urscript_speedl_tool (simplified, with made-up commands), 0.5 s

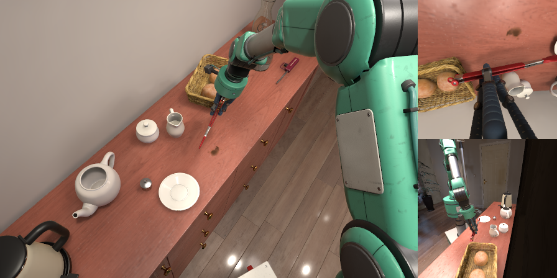R 76 817 681, -21 98 6, 16 10 -98, 22. Camera 930, 5 83 56, 100 -6 0

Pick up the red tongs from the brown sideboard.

speedl(in_tool([-0.154, -0.007, -0.032, 0.18, -0.34, -0.59]), a=5)
rq_move(223)
